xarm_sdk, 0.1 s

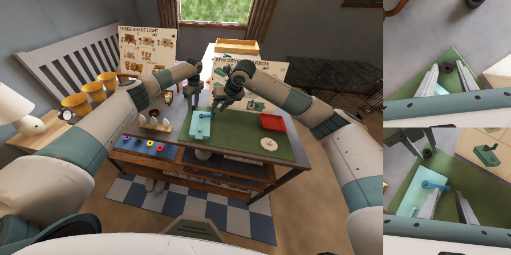R 675 -56 112, 32 22 -92, 30 -95 -12, 42. L 781 82 26, 0 0 -100, 81 -59 0, 46. Base. Camera 135 9 562, 66 9 -75, 13 -99 0
right.set_servo_cartesian([674.7, -56.1, 111.7, -172.8, -21.4, 15.2])
right.set_gripper_position(281)
left.set_servo_cartesian([781.1, 81.7, 26.1, -179.8, -0.1, 53.6])
left.set_gripper_position(303)
base.move(0.0, 0.0, 0.0)

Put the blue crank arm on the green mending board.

right.set_servo_cartesian([677.1, -54.6, 105.8, -172.8, -21.6, 15.2])
left.set_servo_cartesian([781.3, 81.8, 31.7, -179.8, -0.1, 53.6])
base.move(-0.1, 0.0, 0.0)
